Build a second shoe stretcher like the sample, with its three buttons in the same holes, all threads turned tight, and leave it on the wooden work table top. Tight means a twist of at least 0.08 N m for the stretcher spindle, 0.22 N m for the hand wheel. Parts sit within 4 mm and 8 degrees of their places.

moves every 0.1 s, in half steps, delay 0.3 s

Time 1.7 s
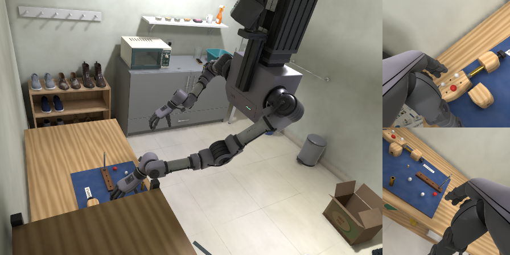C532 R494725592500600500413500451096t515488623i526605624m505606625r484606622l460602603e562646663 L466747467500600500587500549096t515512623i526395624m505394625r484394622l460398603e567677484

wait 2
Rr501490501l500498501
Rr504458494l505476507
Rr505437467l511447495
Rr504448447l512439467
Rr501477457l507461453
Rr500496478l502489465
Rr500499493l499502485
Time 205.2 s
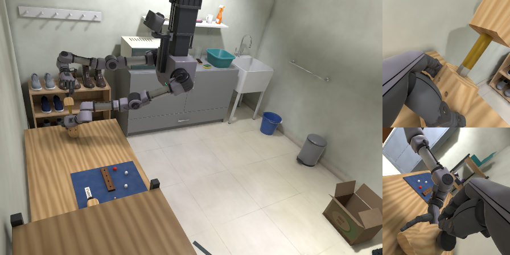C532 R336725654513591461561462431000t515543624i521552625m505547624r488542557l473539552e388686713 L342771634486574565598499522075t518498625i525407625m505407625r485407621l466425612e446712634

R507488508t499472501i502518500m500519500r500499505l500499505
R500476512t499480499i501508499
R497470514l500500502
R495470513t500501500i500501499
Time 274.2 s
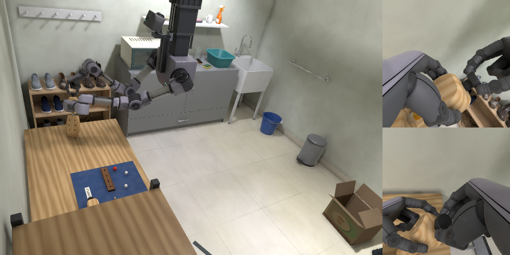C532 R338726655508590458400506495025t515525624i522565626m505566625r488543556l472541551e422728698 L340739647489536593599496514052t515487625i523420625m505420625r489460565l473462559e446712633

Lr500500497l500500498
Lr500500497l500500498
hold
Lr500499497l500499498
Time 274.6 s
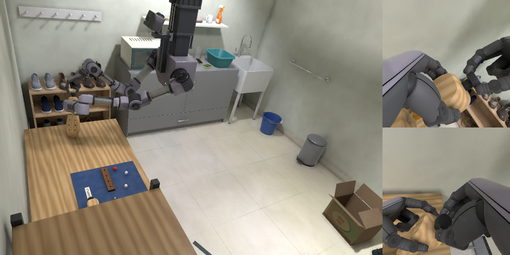C532 R338726655508590458400507495025t515525624i522565625m505566625r488543556l472541551e422728698 L340739647489536593599496514050t515486624i523421625m505421625r489460561l473462556e446713633

hold
Rt502517496i499490497m500493498
R500498500500502500500t501500500i500499500m500499500 Lr500499499l500499498
Rt500499500i500501500m500501500
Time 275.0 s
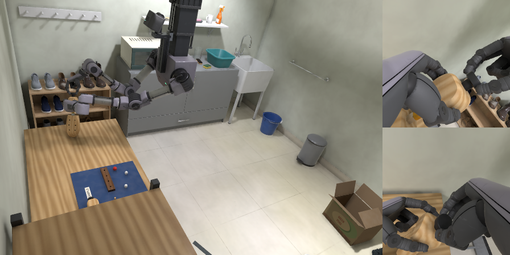C532 R338726655508590458400507495025t515525624i522565625m505566625r488543556l472541551e422728698 L340739647489536593599496514050t515486624i523421625m505421625r488459558l473462554e446713633

R500498500501502498500
Rt500500499i500501500m500501500 Lt504465491r500499499l500499499
R500498500499504497500
R500482509t500496500i500505500m500504500
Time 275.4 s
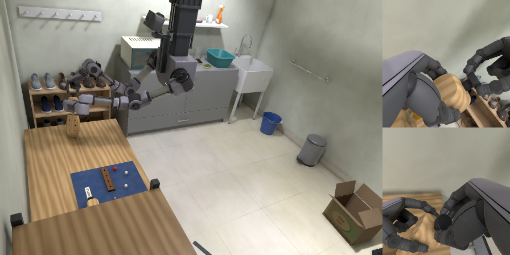C532 R338726655508590458400507496029t515523624i522567626m505568626r488543556l472541551e422728698 L340739647489536593599496514050t515486624i523421625m505421625r488458557l472461552e446713633

R496454523500500500500t500493500i501509499m500509499r500498504l500498504
R505452540503486504500t500493500i501510499m500511499r500499505l500499504
R526482553507466508500i501506500m500506500r500499505l500499504
R541512562509452512500t500499500m500501500r500499505l500499505 L505498491503496499500
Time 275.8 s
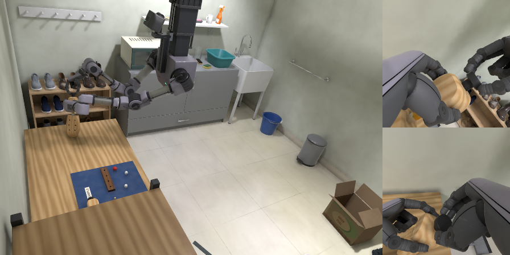C532 R338723657508590458400508498034t515521624i523570626m505570626r488543556l472541551e419726699 L340739647489536593599496514050t515486625i523421625m505421625r488457556l472460551e446713633

R547528560510448515500r500499505 L508496477510490503500
R548532558510448515500r500499504l500499504 L509494466515488506500
R547532556509448512500 L510494462515488506500
R547532556509448512500 L510496462515486506500
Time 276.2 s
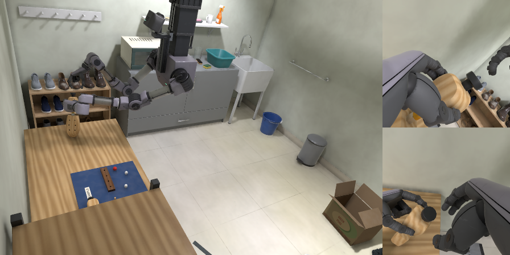C532 R344721669512593465404501471047t515516624i523578625m505578625r489541563l473539557e418733710 L340738646487534593599496516050t515486624i523421625m505421625r488457556l472460551e448716633

R549532559509446512500 L511498463517486507500
R549532557509448512500 L515498465517486507500
R549534559509446512500 L514500462517484507500
R549532557509446512500 L515502465518486505500
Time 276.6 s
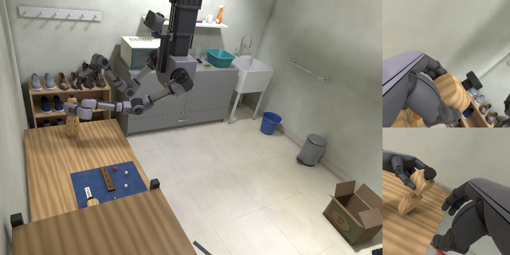C532 R354727682512597477423495437046t515516624i523578625m505578625r489541566l473538560e419741729 L342736638476523594597499525050t515486625i523421625m505421625r488457556l472460551e453722631

R549532559509448512500 L516502468516488504500
R549534559509448512500 L516502468515488506500
R551534560509446512500 L516504472515488506500
R544530552508452511500 L515504474513488505500
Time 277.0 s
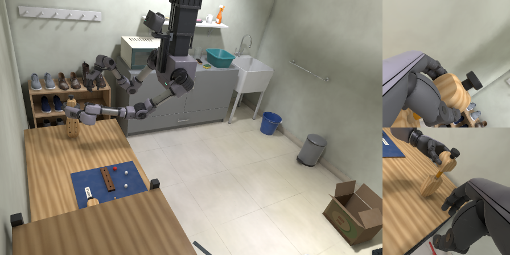C532 R365734695508599490454495411046t515516624i523578625m505578625r489541566l473538560e421744755 L344735630465509593594500535050t515486625i523421625m505421625r488457556l472460551e459729629

R536524543505462507500 L514504471513488505500
R524516527503476504500 L516498472511490504500
R509508512502490501500 L516490475508492502500
L518482476
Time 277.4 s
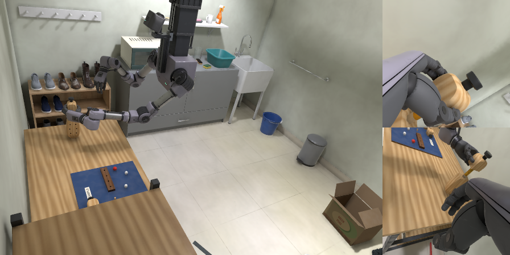C532 R375741707501600498491499400046t515516624i523578625m505578625r489541566l473538560e424738780 L347735624457498590590501543050t515486624i523421625m505421625r488457556l472460551e464733627

L518478471502496501500
L524480461500496500500t506465491
R500500500 L535488446500496500500
L541496434500496500500
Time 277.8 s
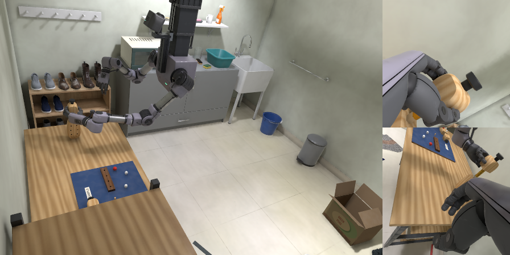C532 R377743710500600500498500400046t515516624i523578625m505578625r489541566l473538560e424736783 L351733618453493588588500547050t514486624i523421625m505421625r488457556l472460551e469737626

L545498427500496500500
L545496427501496503500
L545498427501494503500
L542498428500494500500
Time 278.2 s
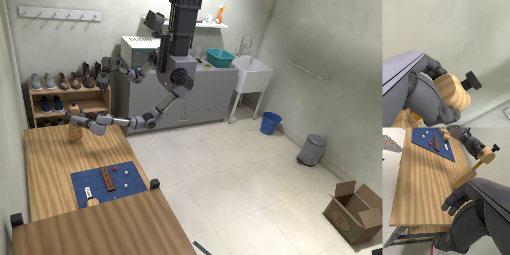C532 R377743710500600500498500400046t515516624i523578625m505578625r489541566l473538560e424736783 L359732606450494586586499551050t514486624i523421625m505421625r488457556l472460551e476739618

L543496426500496500500
L542496428500496500500
L545498427500494500500
L545498427500494500500
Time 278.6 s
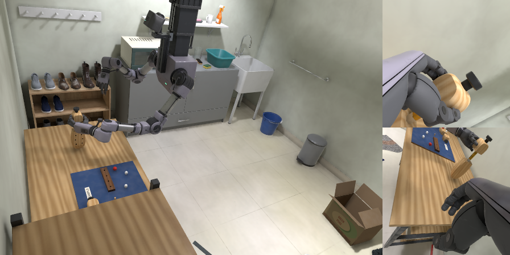C532 R377743710500600500498500400046t515516624i523578625m505578625r489541566l473538560e424736783 L369732589446493584584500554050t514486624i523421625m505421625r488457556l472460551e484738607

L545498427500494500500
L544496424500494500500
L545498427t506465490
L541500434500496500500
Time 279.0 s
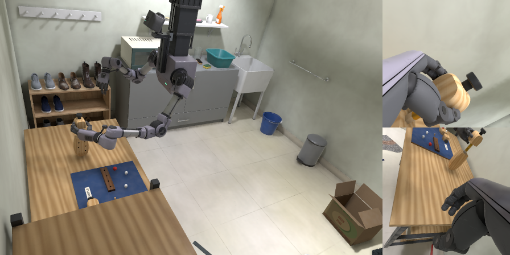C532 R377743710500600500498500400046t515516624i523578625m505578625r489541566l473538560e424736783 L379731573443494582582500557050t514486624i523421625m505421625r488457556l472460551e492735597

L534508443500496500500
L523510462
L508502486502498501500
L499498497
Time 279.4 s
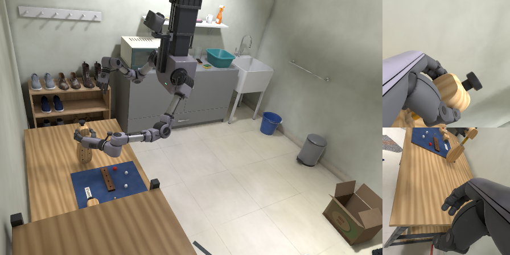C532 R377743710500600500498500400046t515516624i523578625m505578625r489541566l473538560e424736783 L389732558440494580580500560050t515486624i523421625m505421625r488457556l472460551e497730589

L497500501500500500500
L498498499
hold
hold
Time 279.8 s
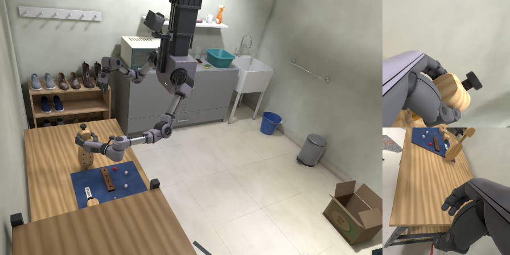C532 R377743710500600500498500400046t515516624i523578625m505578625r489541566l473538560e424736783 L391733554439493579579500561050t516486624i523421625m505421625r488457556l472460551e497729588

hold
hold
hold
hold
